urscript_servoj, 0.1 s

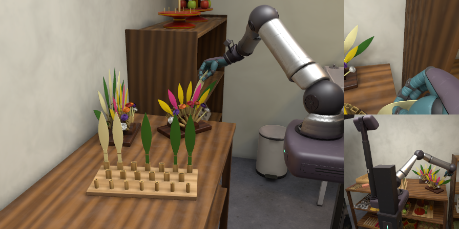R joints 43 52 -31 70 87 69 -62, 524 -444 219, 37 46 -81, 87 -48 12, 0, tips 17 43 122, 21 55 123, 4 53 120, -10 40 67, -22 39 60. Torso joints 684. Base. Camera 212 1055 619, 28 -89 -35, -96 -29 -1
servoj([0.7466, 0.9158, -0.5482, 1.2163, 1.5249, 1.2058, -1.0801])
rq_move(255)
set_thumb([0.017, 0.043, 0.122])
set_index([0.021, 0.055, 0.123])
set_middle([0.004, 0.053, 0.120])
set_ring([-0.010, 0.040, 0.067])
set_little([-0.022, 0.039, 0.060])
set_torso([0.684])
set_base([0.000, 0.000, 0.0000])

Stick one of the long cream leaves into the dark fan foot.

servoj([0.7404, 0.9188, -0.5437, 1.2248, 1.5283, 1.1966, -1.0876])
set_thumb([0.019, 0.065, 0.111])
set_index([0.020, 0.044, 0.118])
set_middle([0.004, 0.044, 0.115])
set_little([-0.021, 0.039, 0.060])
set_base([0.000, 0.000, 0.0004])
